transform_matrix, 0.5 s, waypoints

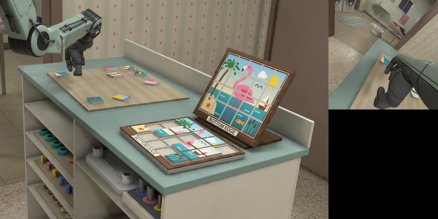R 285 568 56, 0 -1 -100, -35 94 -1, 30, tips 22 22 129, 22 90 130, 8 53 90, -14 49 79. Base. Camera 377 -1286 611, 14 93 -35, 99 -12 7
matrix: -0.936 -0.352 -0.003 0.285 -0.352 0.936 -0.010 0.568 0.007 -0.009 -1.000 0.056; gripper: 0.030; thumb: 0.022 0.022 0.129; index: 0.022 0.090 0.130; middle: 0.008 0.053 0.090; ring: -0.014 0.049 0.079
base: 0.000 0.000 0.000

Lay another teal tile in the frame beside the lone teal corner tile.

matrix: -0.941 -0.338 0.002 0.229 -0.338 0.941 0.000 0.685 -0.002 0.000 -1.000 0.041; index: 0.022 0.090 0.131; middle: 0.008 0.053 0.089
